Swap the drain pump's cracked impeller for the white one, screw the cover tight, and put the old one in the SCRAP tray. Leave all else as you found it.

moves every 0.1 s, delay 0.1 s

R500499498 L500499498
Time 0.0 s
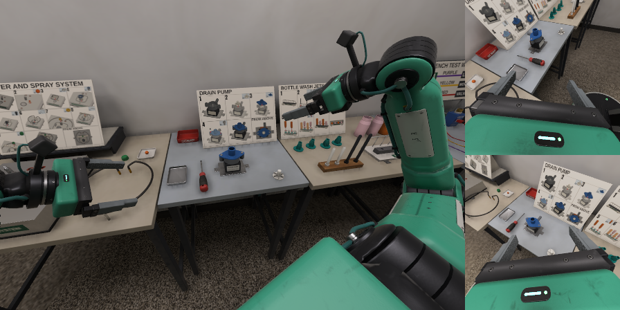C538 R548545363447558562566481573110e633585318 L438576322560554560555527421110e374615234 E469538

R500497498 L500498498
R500494498e500494500 L500495499e500496500
R499490499e500490500 L499490499e501491500
R499485499e500486500 L499485498e501486500
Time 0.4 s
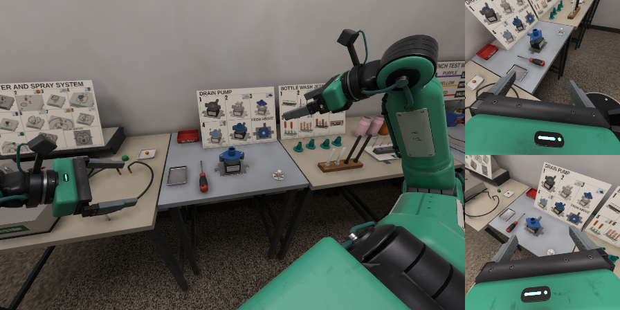C538 R548544363447558562566481573110e634586318 L438576322560554560555527421110e374615235 E469538

R500481498e500482500 L500481498e500482500
R500477498e501477500 L500477499e500479501
R500474498e502473500 L500474499e499477502
R500473498e502473501 L500474498e499477503
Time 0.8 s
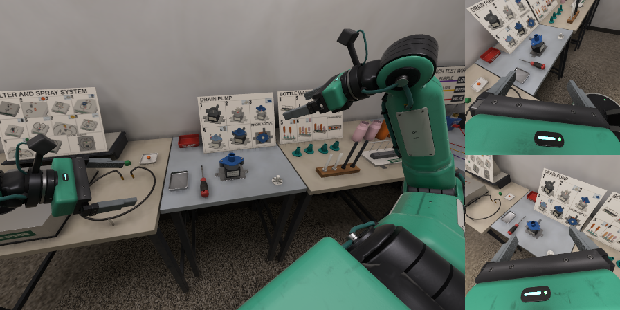C538 R548544363447558562566481573110e634586318 L438575322560554560555527421110e374616235 E469538

R499478498e500478500 L500479498e500480501
R499479498e500479500 L500479499e500480500
R500480498e500481500 L499480499e500480499
R500479498e500480500 L499479498e500481500
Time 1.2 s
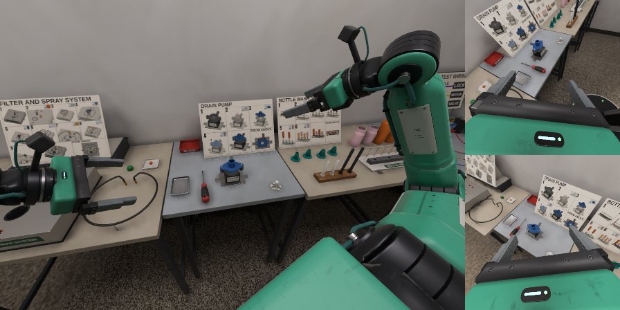C538 R548543363447558562566481573110e634584318 L438574322560554560555527421110e373615235 E469538

R499480498e500480500 L500480498e501482500
R499479499e500479500 L500479498e501480500
R500478498e500478500 L500478498e500479500
R500478498e500479500 L500479498e500480500
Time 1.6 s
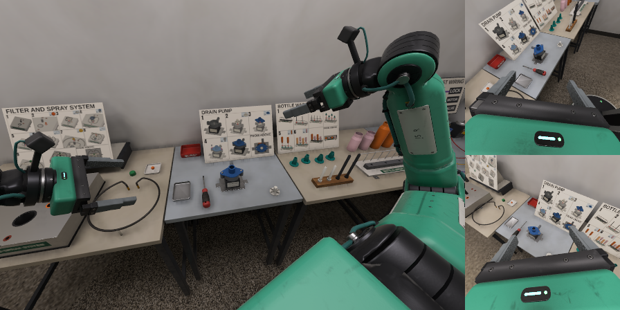C538 R548543363447558562566481573110e634585318 L438574322560554560555527421110e373615235 E469538

R500478498e501479500 L499479499e500480501
R500479498e501479500 L499479499e500480501
R499481498e500481500 L500480498e500481500
R499481498e500482500 L500481498e501482499
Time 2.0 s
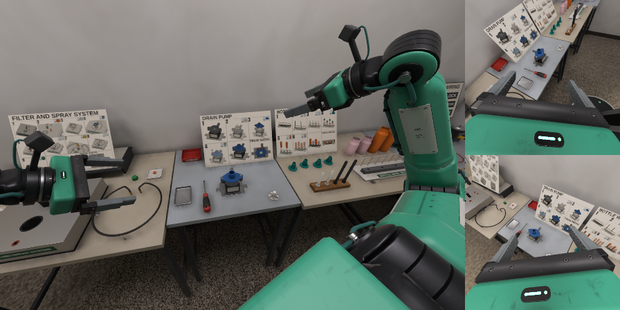C538 R548543363447558562566481573110e634584318 L438574322560554560555527421110e373615236 E469538

R500478498e500479500 L500479498e501480500
R500477498e501478500 L500478498e500479500
R500479498e500479500 L499479498e500480500
R499479498e501479500 L499479499e500481500
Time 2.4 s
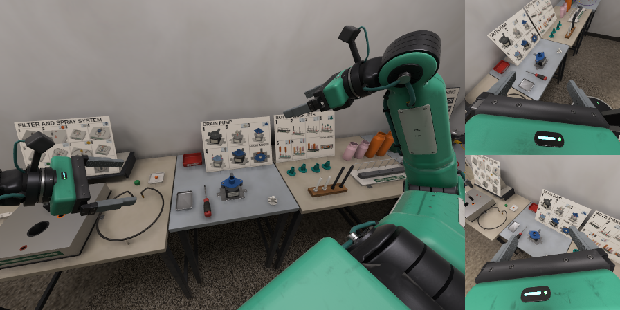C538 R548543363447558562566481573110e634584318 L438574322560554560555527421110e373615235 E469537

R499479498e501479500 L500479499e501480501
R500479498e500479500 L500479498e500480500
R500480498e500480500 L500480498e500481499
R500480498e500480500 L499480498e501481499
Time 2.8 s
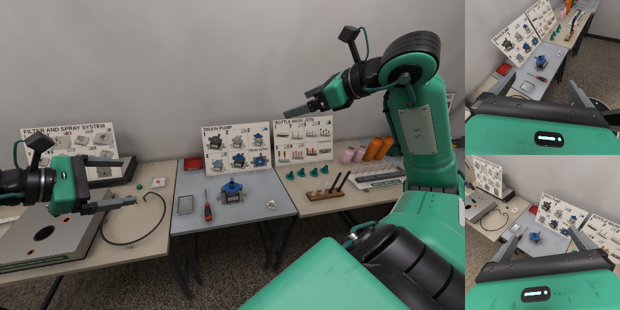C538 R548543363447558562566481573110e634584318 L438574322560554560555527421110e373615235 E469538

R499481498e499482499 L499482498e501482498
R499485498e499487499 L500486498e501485497
R500490498e499491499 L500491498e501490498
hold
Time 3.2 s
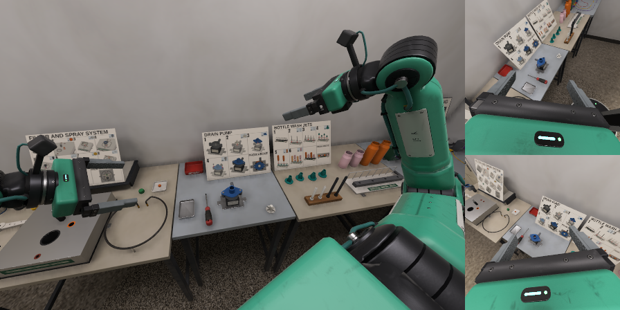C537 R548545363447558562566481573110e633586318 L438576322560554560555527421110e374616234 E469537

hold
hold
hold
hold
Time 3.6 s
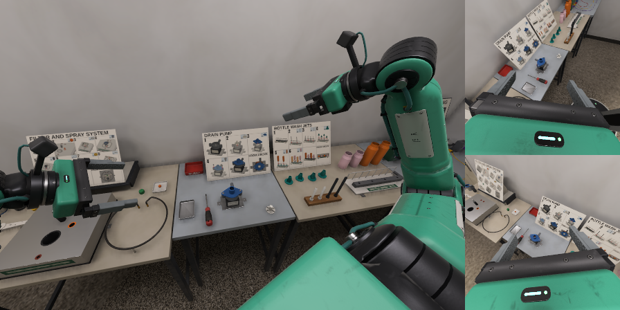C538 R548545363447558562566481573110e633586318 L438576322559554560555527421110e374615234 E469538

L500498498 B502499497
B510496487
B522490472
B533484457
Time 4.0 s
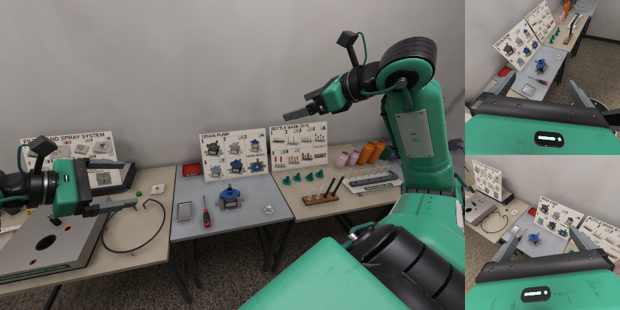C537 R548544363447558563566481573110e633586320 L438576323559553560555527421110e374615234 E469538

B542479445
B548476437
B549475435
B546477438
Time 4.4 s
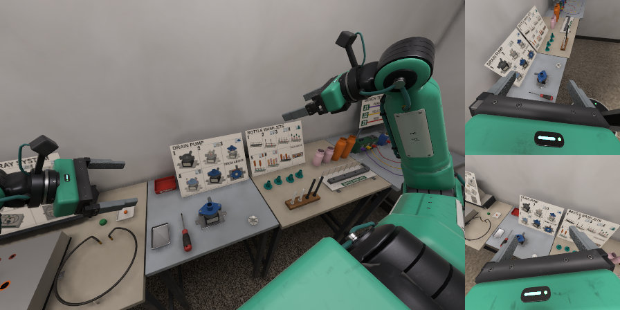C538 R548545363448558562566481573110e632585318 L438577322560554560555526421110e374615227 E469538

B541480445
B533484456
B521490471
B509496488
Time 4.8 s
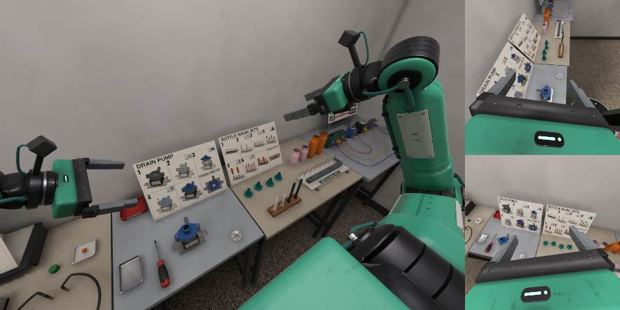C538 R548545362447558562566482573110e632586316 L438576321559554560555527421110e373615230 E469537

hold
hold
hold
hold
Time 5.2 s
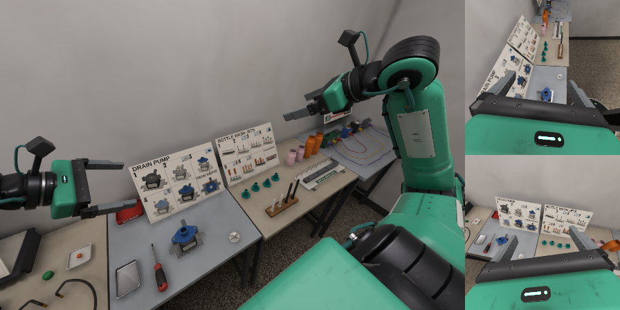C537 R548544362447558563566481573110e634585319 L438576321560553560555527421110e374615235 E469538

hold
hold
hold
hold
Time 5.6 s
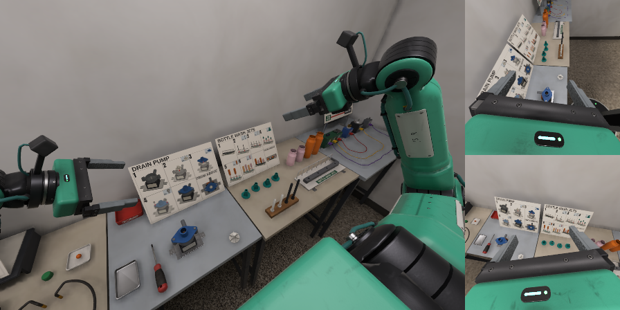C538 R548545363447558562566481573110e633586317 L438576322560554560555527421110e374615234 E469538

hold
E502501
E519511
E548528
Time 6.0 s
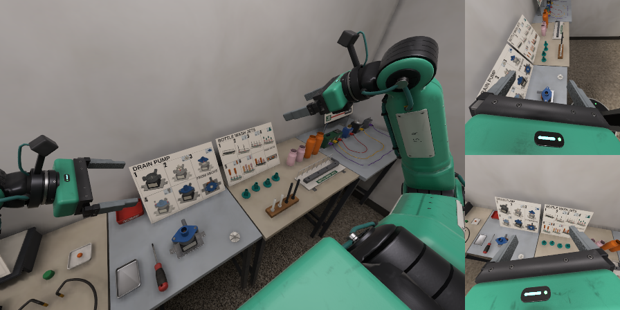C538 R549545362448558563566481573110e634585317 L439576322560554559555527421110e374615235 E469538

E577545
E590552
E581547
E553531
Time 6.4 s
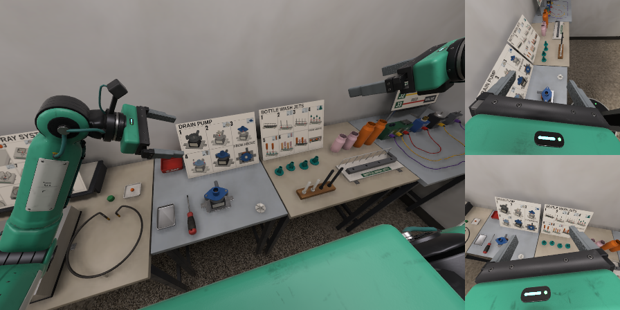C548 R589541344470558576585481549110e656581275 L471572340575554538527527408110e383611277 E487548

hold
hold
hold
hold
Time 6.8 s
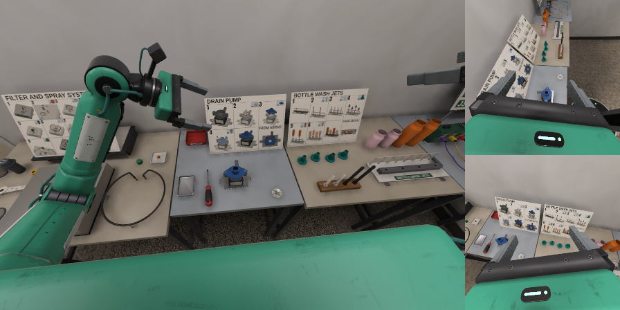C553 R604539333480558579591481537110e660580255 L487570345580554527515527405110e390609294 E495553

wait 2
R491510499498495499460 L497512498495496502460
R482523500496490499460 L496526496490491504460
R474533500495486499460 L494537495487486505460
R469539500494484498468 L492544495485483506481
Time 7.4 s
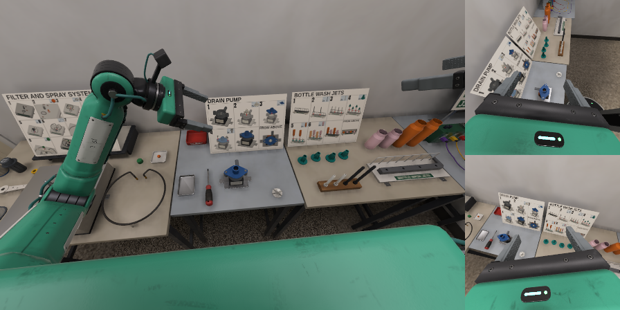C553 R600544333475560576588482544086e660582255 L486576344576558528520520404085e389610293 E495553

R468542500494482499500 L492547494484481506500e499514486
R468542500494481500500 L492547494484480506500e502515486
R468542500494481500500 L492547495485479507500e503514487
R468541500495482500500 L492547495487479507500
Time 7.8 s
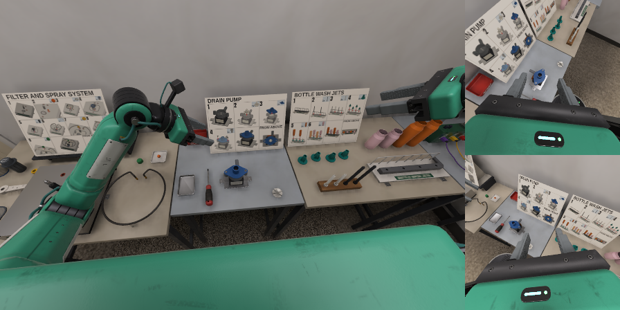C553 R587563334457567561573486567054e657590254 L483597343562572532546500411066e388616286 E495553

R468542499496482501500 L492547494488479506500
R469541499496481501500 L491547493488478506500
R469540500496481502500 L491547494489477506500
R469540500496481502500 L492546495491476506500
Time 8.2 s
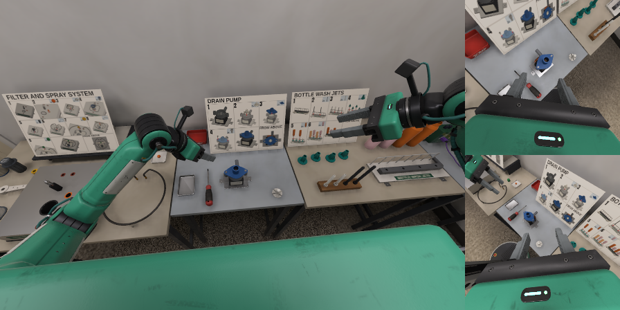C553 R573582334442570541551492586054e655595254 L480618341543583535573490432066e390623280 E495553

R470541499497481503500 L492546494492476506500
R472539499498482503500 L492546494493476506500
R478528500498487502500 L492546493494476505500e504508491
R487515499499493502500 L492545493495476505500e495497501
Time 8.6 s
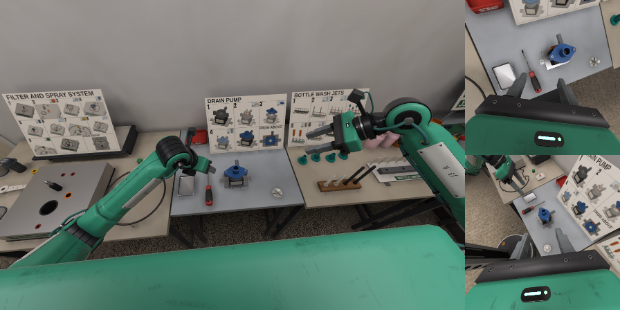C553 R560600334430569519525498597054e651601258 L477639339523591536593491465066e395630273 E495553

R494506498500497501500 L491545494496476506500e492491507
L492544494497477505500e495491509
L493542495499482504500e501500501
L495538496500487503500e503504498
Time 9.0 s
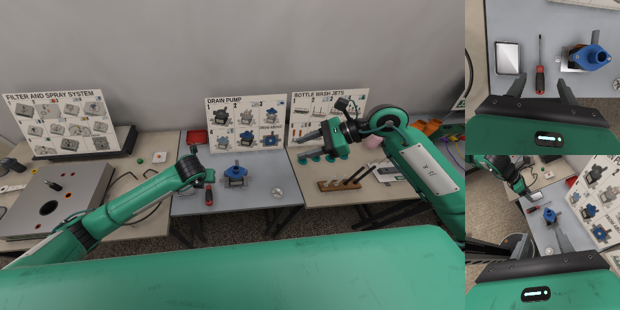C553 R557604334428568513518500598054e649604260 L473660337502594534600497501066e392628274 E495553

L498527497e501500502
L499514499500498500500e498496504
L498506499e499497503
hold
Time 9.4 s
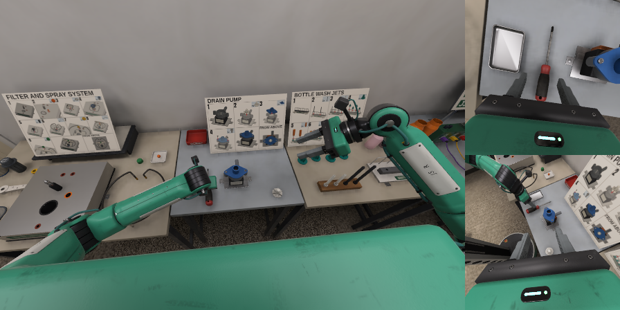C553 R557604334428568513518500598054e649604260 L472672336496594534599500513066e393628274 E495553

hold
R499499499 L500499498500500500500
hold
hold
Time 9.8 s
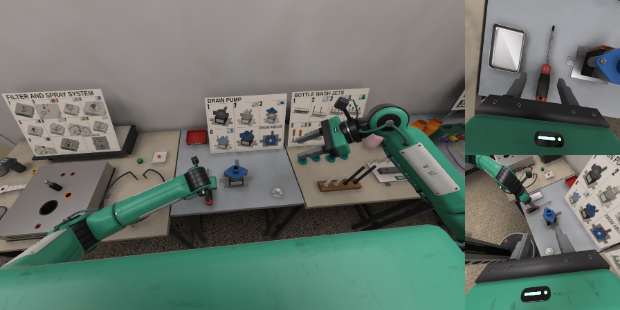C553 R557604334428568513518500598054e649604260 L472673336495594534599500513066e392628274 E495553

hold
hold
R499498498 L499498499
R498498497 L499498498
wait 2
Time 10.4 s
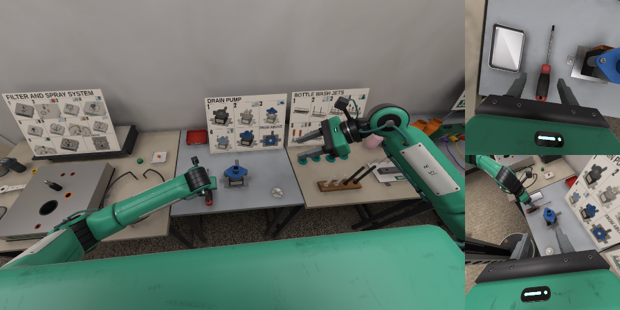C553 R556604334428568513518500598054e649604260 L472672336495594534599500513066e392628274 E495553

hold
L501506504
L502512508500500500483
L502516509
L502518509
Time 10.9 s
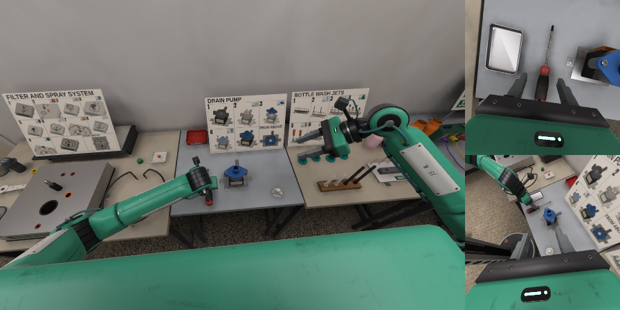C553 R556604334428568513518500598054e649604261 L473675338495594534599500513053e394629275 E495553

L501519507
L499517506
L498512504
L499506502501500500460
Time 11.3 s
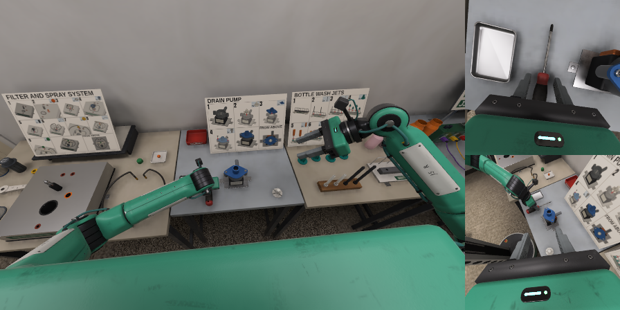C553 R556604334428568513518500598054e649604260 L473684341495594534599500513049e396630275 E495553

L499502500501500500460
L499500499500500500460
hold
L499498499
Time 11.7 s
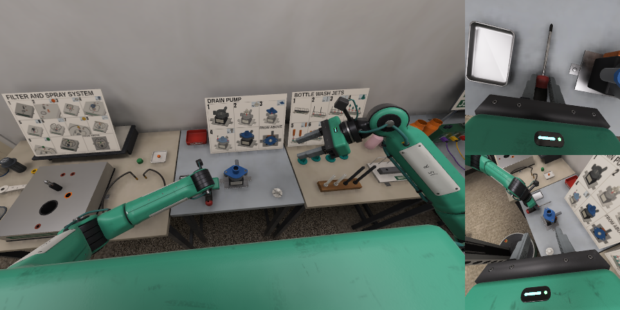C553 R556604334428568513518500598054e649604260 L473686342495594534599500513026e397630275 E495553

L499491499
L499483499
L501475499500500499500
L503469499499498499500
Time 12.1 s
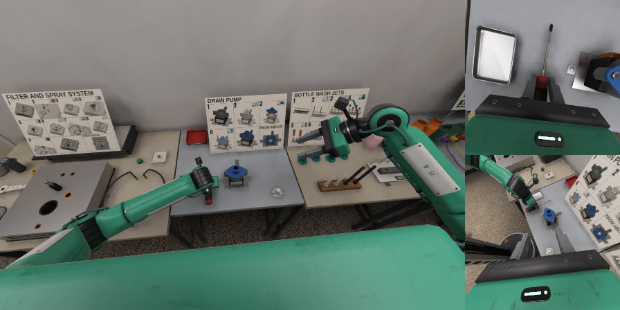C553 R556604334428568513518500598054e649604260 L473681342495594534599500513026e396630275 E495553

L508466499498495497500
L515464498498492494500e507492517
L525465497496487491500e513489524
L534467497493482489500e520490528
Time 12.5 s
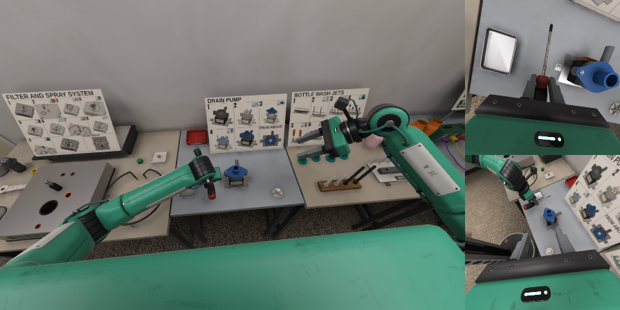C553 R556604334428568513518500598054e649604260 L479666342499595531597494523026e397627280 E495553

L539469497491479487500e525490528
L541470496491478487500e527491526
L542470496490478488500e529490526
L542470495489477488500e532494522
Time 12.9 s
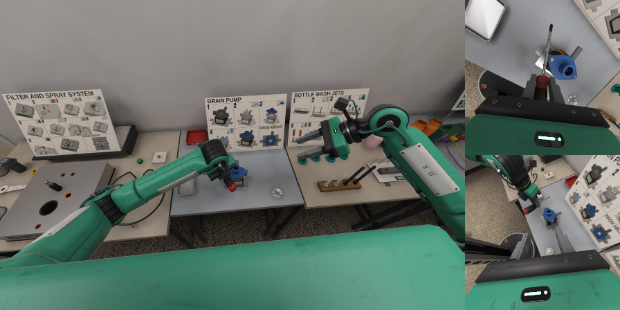C553 R556604334428568513518500598054e649604260 L497653340509598520582481554026e407623292 E495553

L542470496489477489500e532492520
L542470496488477490500e534492518
L542470496487477490500e533488518
L542470496487478491500e535491515
